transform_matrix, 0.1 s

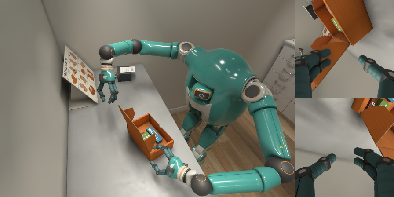R 614 -196 233, 31 42 -85, -46 85 26, 35, tips 0 -26 145, 12 26 146, -12 26 147. L 546 144 112, 18 -92 -34, 57 38 -73, 56, tips 0 37 145, 12 -36 147, -12 -36 147. Base. Camera 803 448 831, -42 -61 -68, -83 56 2
right matrix: -0.832 -0.463 0.306 0.614 -0.316 0.849 0.423 -0.196 -0.455 0.256 -0.853 0.233; gripper: 0.035; thumb: 0.000 -0.026 0.145; index: 0.012 0.026 0.146; middle: -0.012 0.026 0.147
left matrix: -0.804 0.565 0.183 0.546 0.059 0.383 -0.922 0.144 -0.591 -0.731 -0.341 0.112; gripper: 0.056; thumb: 0.000 0.037 0.145; index: 0.012 -0.036 0.147; middle: -0.012 -0.036 0.147
base: 0.000 0.000 0.000

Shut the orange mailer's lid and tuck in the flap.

right matrix: -0.904 -0.186 0.385 0.629 -0.081 0.959 0.272 -0.202 -0.420 0.214 -0.882 0.244; thumb: 0.000 -0.027 0.145; middle: -0.012 0.025 0.146
left matrix: -0.803 0.568 0.181 0.546 0.063 0.383 -0.922 0.144 -0.593 -0.728 -0.343 0.111; thumb: 0.000 0.036 0.146; index: 0.012 -0.035 0.147
